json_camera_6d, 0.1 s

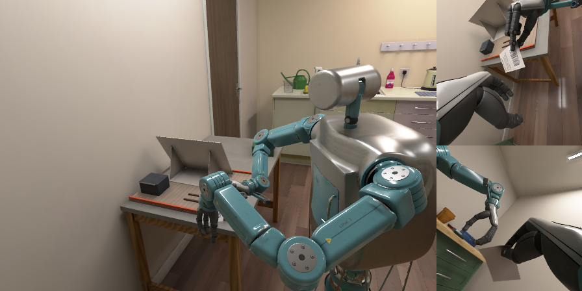R 12 217 979, -69 63 -37, -37 -74 -57, 0, tips 15 41 124, 17 52 125, 6 45 63. L -29 285 849, 6 98 17, 43 13 -89, 44, tips 15 -17 124, 21 -76 125, 4 -76 125. Base. Camera 771, -6 -93 -37
{"right": {"position": [0.012, 0.217, 0.979], "rotation": [0.630, 0.253, -0.734, -0.365, -0.738, -0.568], "gripper": 0.000, "thumb": [0.015, 0.041, 0.124], "index": [0.017, 0.052, 0.125], "middle": [0.006, 0.045, 0.063]}, "left": {"position": [-0.029, 0.285, 0.849], "rotation": [0.899, -0.122, 0.420, 0.434, 0.125, -0.892], "gripper": 0.044, "thumb": [0.015, -0.017, 0.124], "index": [0.021, -0.076, 0.125], "middle": [0.004, -0.076, 0.125]}, "base": [0.000, 0.000, 0.000]}

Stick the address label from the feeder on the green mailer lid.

{"right": {"position": [0.010, 0.218, 0.979], "rotation": [0.630, 0.252, -0.734, -0.367, -0.737, -0.568], "gripper": 0.000, "thumb": [0.016, 0.048, 0.122], "index": [0.018, 0.046, 0.123], "middle": [0.006, 0.045, 0.062]}, "left": {"position": [-0.031, 0.286, 0.849], "rotation": [0.899, -0.124, 0.420, 0.434, 0.125, -0.892], "gripper": 0.044, "thumb": [0.015, -0.017, 0.124], "index": [0.021, -0.076, 0.125], "middle": [0.004, -0.076, 0.125]}, "base": [-0.035, -0.003, -0.016]}
